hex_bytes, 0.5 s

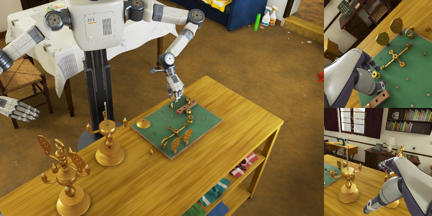R -533 978 1047, 65 72 24, 70 -44 -56, 96, tips 15 -12 123, 21 106 124, 4 106 125, -13 107 122, -28 104 102. L 110 1165 1389, -1 100 -1, -57 0 82, 16, tips 15 -25 124, 15 -68 125, 7 -44 74, -10 -40 66, -21 -39 60. Base. Camera 2156, 3 66 75, 100 -4 0

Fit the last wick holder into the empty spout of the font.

8008008008008008000008008008008008008008008008008008008008008008002898FFA0D8127FD579D5F800800800800800800800800800800800800800800800800800800
